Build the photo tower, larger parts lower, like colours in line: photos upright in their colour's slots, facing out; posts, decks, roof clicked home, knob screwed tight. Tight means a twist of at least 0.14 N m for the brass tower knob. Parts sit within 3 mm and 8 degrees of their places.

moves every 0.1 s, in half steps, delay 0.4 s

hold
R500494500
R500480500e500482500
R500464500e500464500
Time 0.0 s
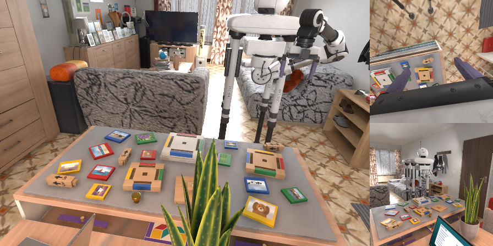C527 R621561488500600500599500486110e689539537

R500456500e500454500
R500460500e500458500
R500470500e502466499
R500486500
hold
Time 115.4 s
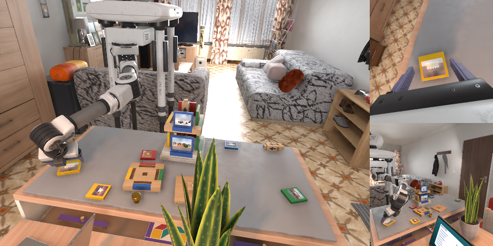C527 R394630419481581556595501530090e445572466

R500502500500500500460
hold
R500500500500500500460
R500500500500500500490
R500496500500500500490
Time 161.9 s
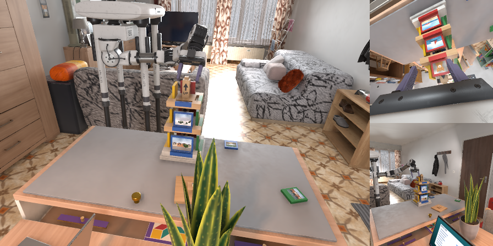C527 R504565482479575437595501469073e483565591

B503509500
B503511500
B504514500
B505516500
B506519500
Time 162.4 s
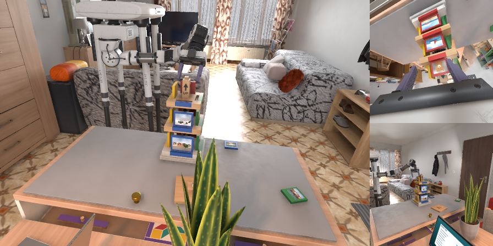C527 R505565481479575437595501469073e484565590

B506522501
B507524501
B508526501
B509529500
B509531500
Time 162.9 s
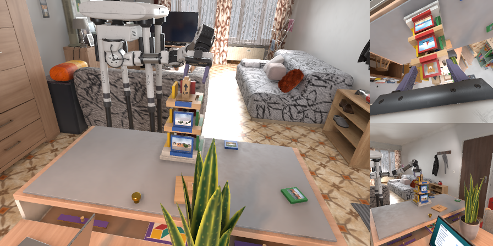C527 R512565478479575437595501469073e491565587

B510533500
B511535501
B511537501
B512538500
B512540500
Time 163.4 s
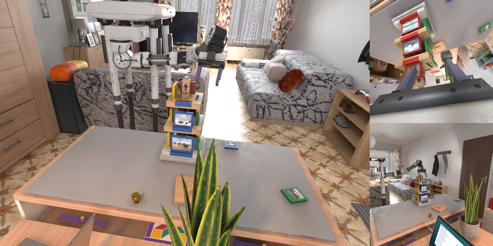C527 R526565471479575437595501469073e504565580

B513542501
B513543501
B513544501
B513545500
B514546500
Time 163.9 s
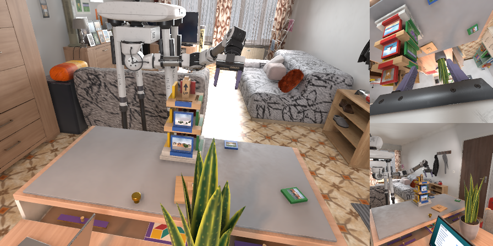C527 R544565462479575437595501469073e522565571

B514547500
B514547501
B514547501
B515548501
B515548501
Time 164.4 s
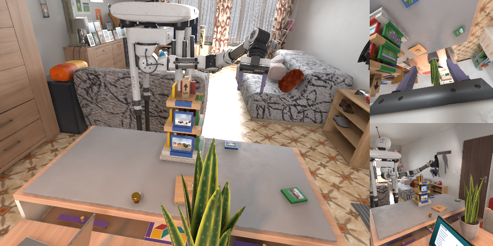C527 R566565452479575437595501469073e544565561

B514548501
B514547500
B514547500
B514546501
B514545501
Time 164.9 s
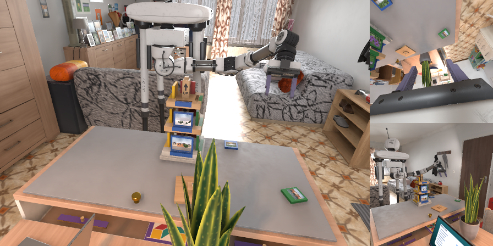C527 R590565440479575437595501469073e568565549

B513544501
B513543500
B513542500
B513541501
B512539501
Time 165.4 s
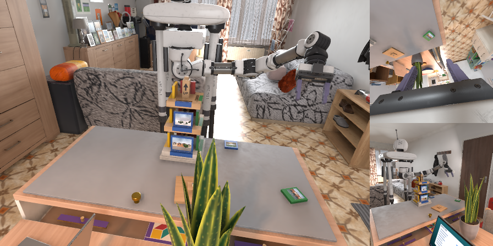C527 R613565429479575437595501470073e591565538

B511537501
B510535500
B510533500
B509531500
B509529501
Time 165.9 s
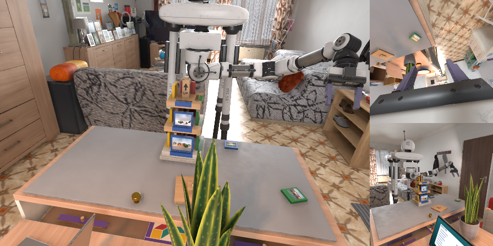C527 R634565419479575437595501470073e611565528

B508527501
B508525500
B507522500
B506519500
B505517500
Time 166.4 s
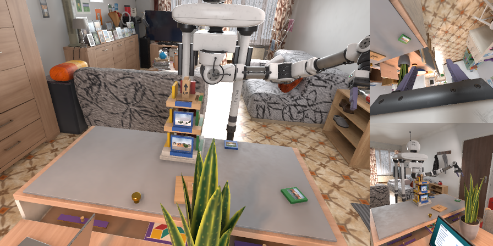C527 R650565412479575437595501470073e627565521

B504514500
B503511500
B502509500
B502506500
hold
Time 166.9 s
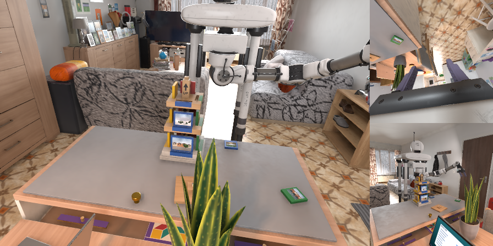C527 R661565407480575437595501470073e638565515

hold
hold
hold
hold
hold
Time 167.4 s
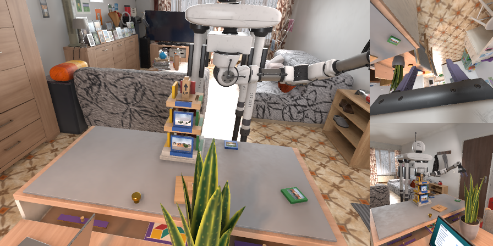C527 R665565405479575437595501470073e642565514

hold
R485510496501506497500
R468522493505512496500
R445538487509522491500
R428552484513532489500
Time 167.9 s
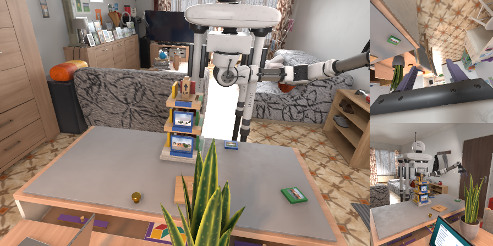C527 R665565405480575437595501470073e642565514

R412566478513540489500
R404576476514544489500
R399578476512544488500
R398578478512546488500
R400578477511546490500
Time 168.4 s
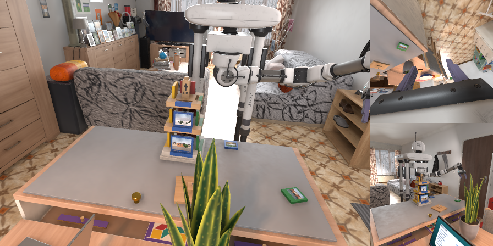C527 R652574402474580447588497453073e642567512

R399578476511546490500
R399576476511548490500
R400574477511548490500e482528435
R401572479510546493500e479528434
R410572479509542496500
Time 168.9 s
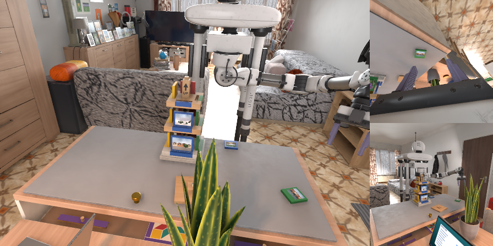C527 R626595396465588468562496421073e640573502

R438566486505530497500
R465560492502516499500
R488546499
R497532499
R500516500
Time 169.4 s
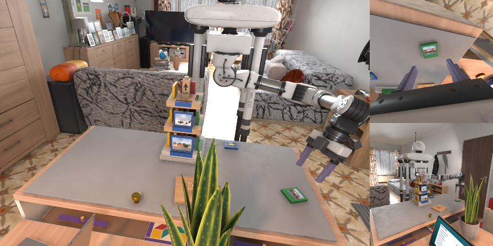C527 R601614391463593491525500403073e636579486

hold
hold
hold
R502514499499500498500
R503528501
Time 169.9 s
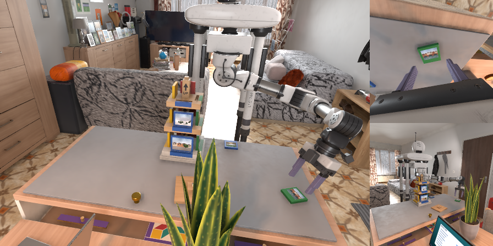C527 R598623391463593492521500402073e634584484

R501540502
R500542500
R500538500
R500530500
R500522500
R500514500500500500460
